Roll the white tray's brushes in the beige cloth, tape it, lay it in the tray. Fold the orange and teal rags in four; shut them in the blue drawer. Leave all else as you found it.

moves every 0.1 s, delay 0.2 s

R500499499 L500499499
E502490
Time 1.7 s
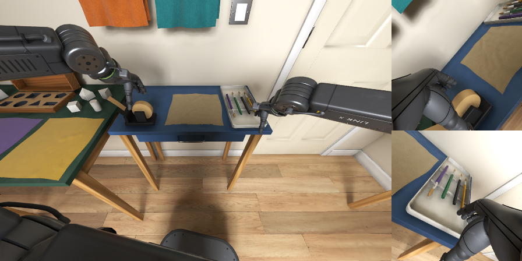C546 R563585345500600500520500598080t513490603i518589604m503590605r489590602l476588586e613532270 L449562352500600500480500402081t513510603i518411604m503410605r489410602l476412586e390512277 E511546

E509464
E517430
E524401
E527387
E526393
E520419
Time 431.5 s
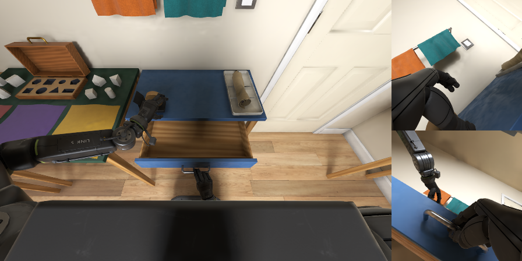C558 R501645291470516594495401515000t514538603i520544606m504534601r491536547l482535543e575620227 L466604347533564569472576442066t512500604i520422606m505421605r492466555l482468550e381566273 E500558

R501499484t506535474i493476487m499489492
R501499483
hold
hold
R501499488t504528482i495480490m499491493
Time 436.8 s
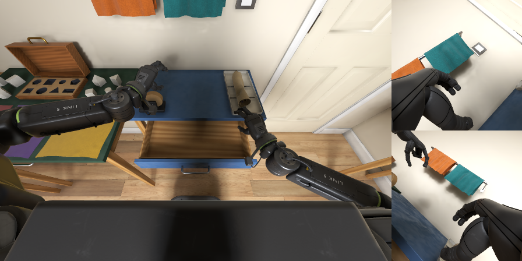C558 R544599330474566571476425562049t513508604i520570605m505570605r492533555l482532550e622579242 L470575361531564570475577441049t512492604i520429606m505430605r492466555l482468550e384555282 E500558

R512484531491501497500 L505482512499499500500
R507488521 L503486508
R503493510
hold
hold
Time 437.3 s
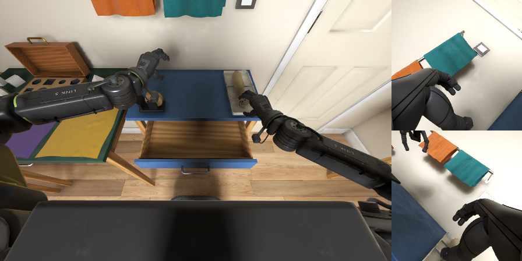C558 R548594341477574563474433569049t513508604i520570605m505570605r492533555l482532550e624573251 L472569365530565570475576440049t512492604i520429606m505430605r492466555l482468550e386551286 E500558

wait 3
L500500499
L500500499
R499500499
hold
hold
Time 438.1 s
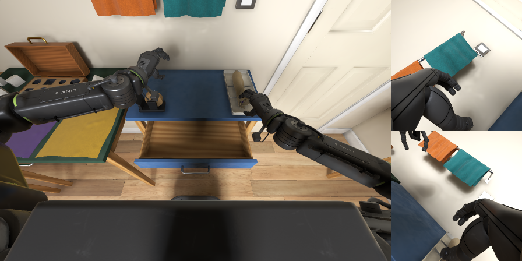C558 R549594342478574563474433569049t513508604i520570605m505570605r492533555l482532550e624574251 L472569365530565570475576440049t512492604i520429606m505430605r492466555l482468550e386551286 E500558

hold
R501491509497501500500 L502492504
R502483520495501499500 L504484510499499501500
R502476528494502499500 L506478514
R500473528494503499500 L506477515498499501500
R499471526495504499500 L506476514
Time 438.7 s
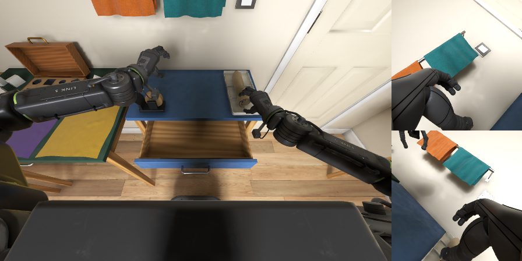C558 R549591346479576561475436572049t513508604i520570605m505570605r492533555l482532550e623573256 L473566368529566570475575439049t512492604i520429606m505430605r492466555l482468550e388549288 E500558

R498469523496505499500 L506475514498499501500
R498467522497505499500 L506475513498499501500
R498466521497506499500 L506476514498499501500e512479511
R499466520497507499500 L506476514498499501500
R498465519497507499500e486492532 L506476513498499501500
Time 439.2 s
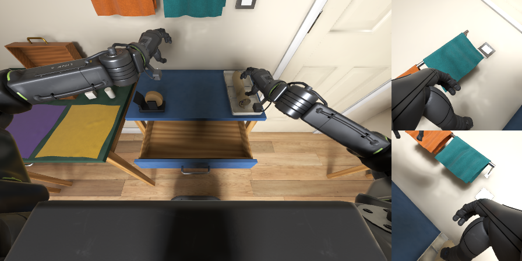C558 R549579357483581556479441578049t513508604i520570605m505570605r492533555l482532550e619572269 L475556374527568568475573437049t512492604i520429606m505430605r492466555l482468550e392542293 E500558

R498465518498507499500 L506476512498499501500
R498464517498507499500 L506476512498499501500
R497464516499508499500 L506476513498499501500
R497464516499508500500 L506475513498499500500
R497464515500508499500 L507475513497499500500
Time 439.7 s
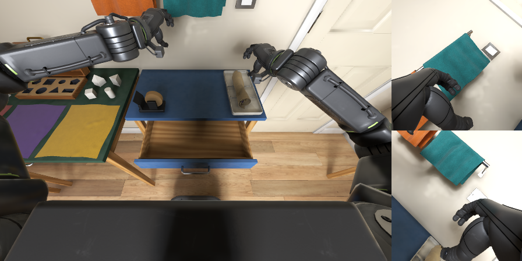C558 R549564365490584554486445582049t513508604i520570605m505570605r492533555l482532550e612568282 L478546380525571566474570434049t512492604i520429606m505430605r492466555l482468550e397533296 E500558

R497464515500508499500e483479526 L506475513497499501500
R496464514501508499500e486470523 L507474513
R495464513501508499500e490463519 L507473512498499501500
R493463512501508500500e488461518 L507474512498499501500
R492463512501508500500e486460517 L507474512497499501500
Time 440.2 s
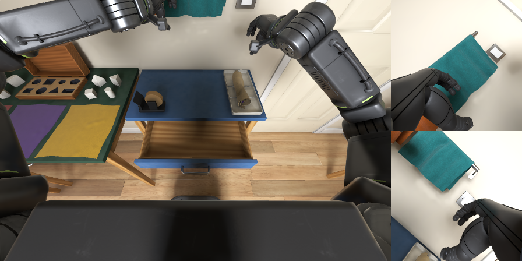C558 R547549372498584554495446584049t513508604i520571605m505570605r492533555l482532550e606558293 L481536386523574563474567431049t512492604i520429606m505430605r492466555l482468550e404525299 E500558

R490463512502509500500 L507475512497499501500
R488464512502509500500e482452513 L506474511497499501500
R487464511501509500500e484443507 L506475511498499501500
R487463510501509500500e483436502 L506474510498499501500
R487463508501509500500e478440500 L507474510498499501500
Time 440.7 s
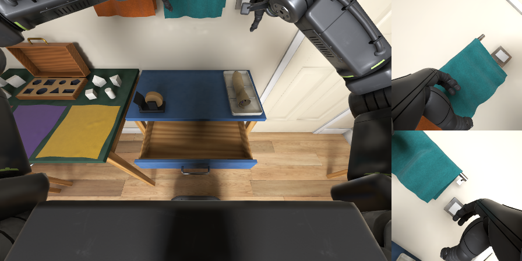C558 R543534378505583555506445583049t513508604i520571605m505570605r492533555l482532550e599539299 L484526392521577560474563427049t512492604i520429606m505430605r492466555l482468550e412518301 E500558

R486464508502510500500e474445499 L507475510497499501500
R485464508502510500500e469448498 L507475510497499501500
R485465507501510500500e466453497 L507475510
R486468505501509500500e467460497 L506478508498500501500
R488472504501508500500e470469497 L505481507
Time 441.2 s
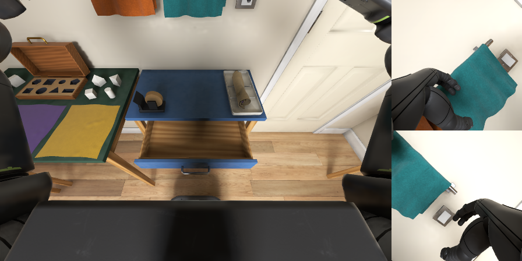C558 R537517383514582555519443580049t513508604i520571605m505570605r492533555l482532550e588515299 L487514397519581556474559424049t512492604i520429606m505430605r492466555l482468550e421512303 E500558

R491479502501506500500e477478497 L503486504499499501500
R494486501501504500500e483486498 L503490503499499500500
R496492500
R498496499 L501497500500500500500
hold
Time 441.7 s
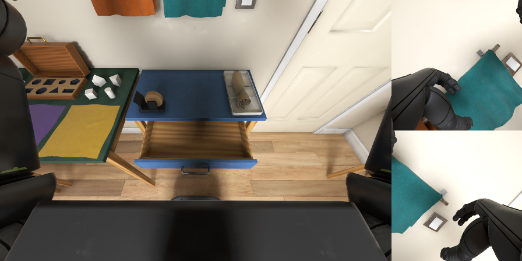C558 R534509385518582554526443578049t513508604i520571605m505570605r492533555l482532550e579505297 L489508400518582554474557422049t512492604i520429606m505430605r492466555l482468550e428510304 E500558

hold
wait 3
L500499497
hold
hold
hold
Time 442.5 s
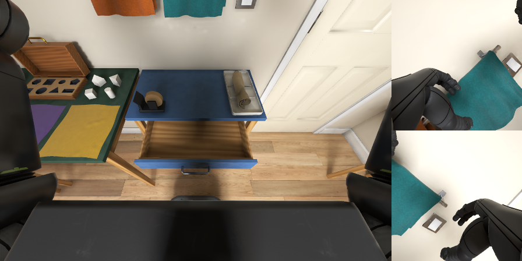C558 R534508385519582554526443578049t513508604i520571605m505570605r492533555l482532550e578505297 L489508400518582554474557422049t512492604i520429606m505430605r492466555l482468550e428510304 E500558

hold
R500498499 L500498499e502497500
R500492499e499494501 L500492499e502492500
R500484498e499486501 L500484498e502484500
R500476498e498479501 L500476498e503479501
R500469498e497475501 L500469498e504475501
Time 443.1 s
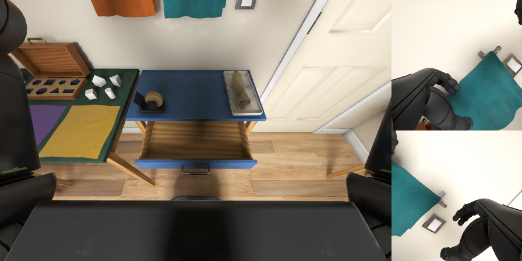C558 R534508385518582554526443578049t513508604i520571605m505570605r492533555l482532550e578505297 L489508400518582554474557422049t512492604i520429606m505430605r492466555l482468550e428509303 E500558

R500468498e497474501 L500468498e504474501
R500470499e498474501 L500471498e503475501
R500474499e499475501 L500474498e502476501
R500475499e499476501 L500475499e502476502
R500475498e499476501 L500474499e502476502
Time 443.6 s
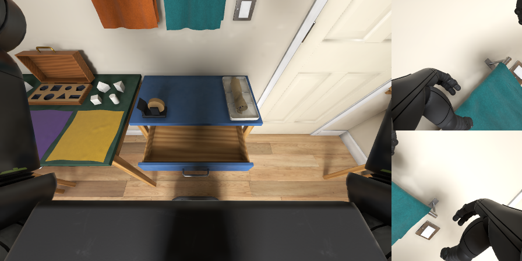C558 R534506385518582554526443578049t513508604i520571605m505570605r492533555l482532550e578504297 L489506400518582554474557422049t512492604i520429606m505430605r492466555l482468550e428509303 E500558

R500473498e499475501 L500473498e502476502
R500473498e499475501 L500473498e502475501
R500474499e499476502 L500475498e501476501
R500480499e500477502 L500480498e499477502
R500488499e501485502 L500488498e499485502
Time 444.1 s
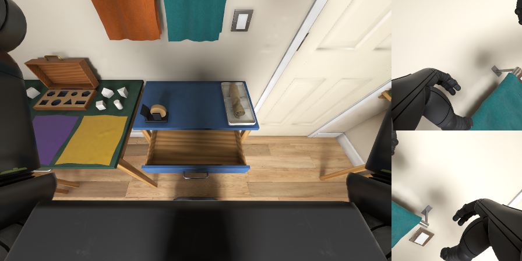C558 R534506385518582554526443578049t513508604i520571605m505570605r492533555l482532550e578504297 L489506400518582554474557422049t512492604i520429606m505430605r492466555l482468550e429509303 E500558

hold
hold
hold
hold
hold
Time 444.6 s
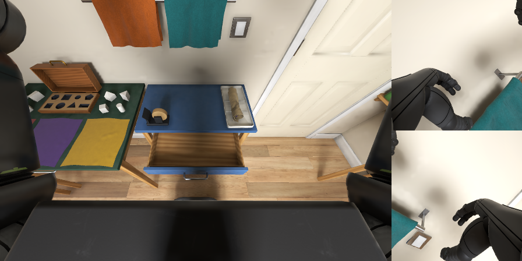C558 R534508385518582554526443578049t513508604i520571605m505570605r492533555l482532550e579505297 L489508400518582554474557422049t512492604i520429606m505430605r492466555l482468550e428509303 E500558

hold
B504503507
B513510522
B523519540
B531527554
B536531563
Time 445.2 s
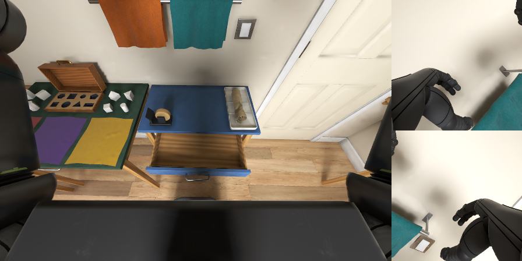C557 R533508386518582555526442577049t513508604i520571605m505570605r492533555l482532550e576505300 L489507400518582555473558423049t512492604i520429606m505430605r492466555l482468550e425509306 E500558

B538533567
B536531564
B531527554
B522519540
B512510523
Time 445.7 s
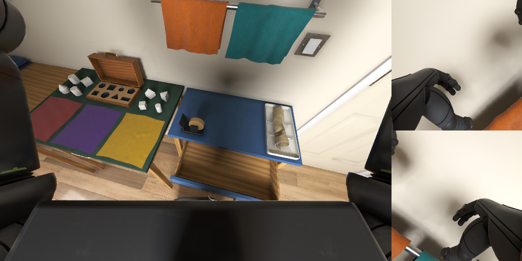C558 R534509384519582554526443578049t513508604i520571605m505570605r492533555l482532550e580504296 L489509399519582554474557422049t512492604i520429606m505430605r492466555l482468550e429509302 E500558

hold
hold
hold
hold
hold
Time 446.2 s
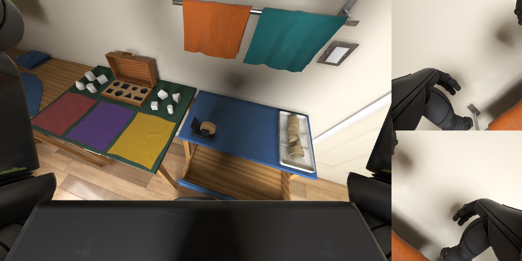C558 R534508385518582555526442577049t513508604i520571605m505570605r492533555l482532550e578505298 L489507399518582555474558423049t512492604i520429606m505430605r492466555l482468550e427509304 E500558

hold
hold
hold
hold
hold
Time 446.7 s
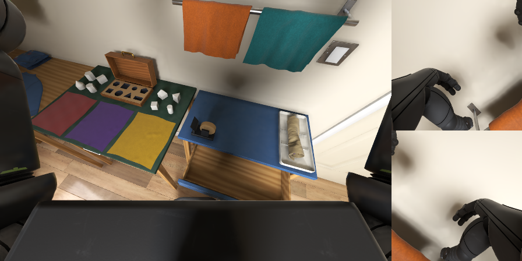C558 R534508385519582554526443578049t513508604i520571605m505570605r492533555l482532550e579505297 L489508400518582554474557422049t512492604i520429606m505430605r492466555l482468550e428509303 E500558

hold
hold
E500498
E499484
E499464
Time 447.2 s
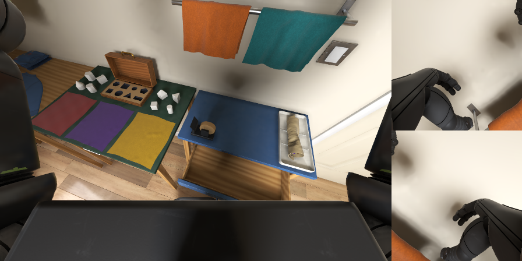C558 R534508385519582554526443578049t513508604i520571605m505570605r492533555l482532550e579505297 L489508400518582554474557422049t512492604i520429606m505430605r492466555l482468550e428509303 E500558

E500450
E500455
hold
hold
hold
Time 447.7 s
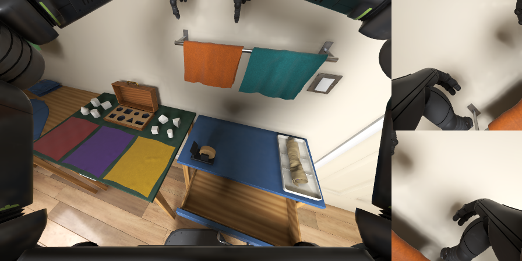C547 R533511382518582554526443578049t513508604i520571605m505570605r492533555l482532550e578508294 L488511397518582554474557422049t512492604i520429606m505430605r492466555l482468550e427512300 E500547

hold
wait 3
R501503499 L501503499
R502506500e500499499 L502507500
R503512501e501497497 L503512501
R503515501e501495496 L503516502
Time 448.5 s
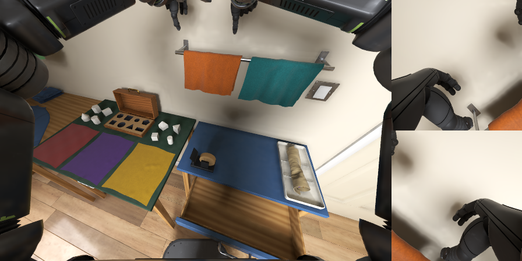C546 R533512382518582554526443578049t513508604i520571605m505570605r492533555l482532550e579508294 L489512396518582555474557422049t512492604i520429606m505430605r492466555l482468550e427513300 E500546

R504518501e501495496 L504519502
R504520502e501495496 L504520503
R505521502500501500500e500495497 L505521503500501500500
R505521502e499495497 L505522503
R505521502e498496498 L505522503
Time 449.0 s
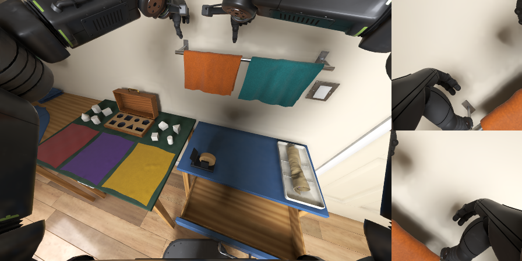C546 R535520383518582555526442578049t513508604i520571605m505570605r492533555l482532550e580506292 L490519398518582555474557422049t512492604i520429606m505430605r492466555l482468550e427516301 E500546

R504521502e499500500 L505521503
R504519502 L505519502
R504516502 L504516502
R503511501 L503512501
R502507500 L502508500
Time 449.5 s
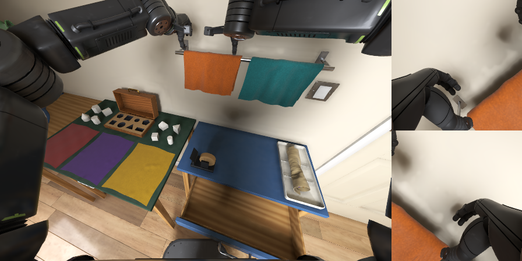C546 R537529385519582554526442577049t513508604i520571605m505570605r492533555l482532550e580506292 L492529400518582554474557422049t512492604i520429606m505430605r492466555l482468550e427520303 E500546

R501503499 L501504499
hold
hold
hold
hold
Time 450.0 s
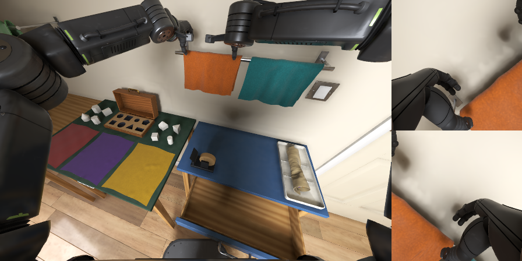C546 R537532385519582554526443577049t513508604i520571605m505570605r492533555l482532550e581506292 L493532401518582554474557422049t512492604i520429606m505430605r492466555l482468550e428521304 E500546

hold
R500499498
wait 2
R501501500 L500501500
R501504501 L500504501
R502508504 L502508504
R503510505 L503511505
R503512507 L503513506
R503512507 L503513507
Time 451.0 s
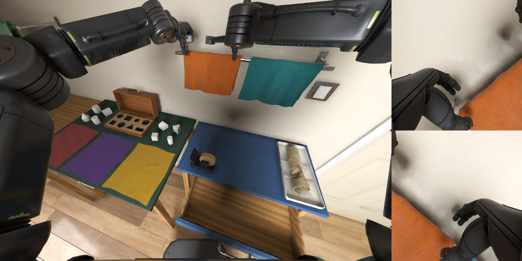C546 R538534386519582554526443577049t513508604i520571605m505570605r492533555l482532550e581508293 L493534402518582554474557422049t512492604i520429606m505430605r492466555l482468550e429522305 E500546

R503512507 L503511506
R502510505 L502510505
R502507503 L502507503
R501504502 L501505501
R501502500 L501502500
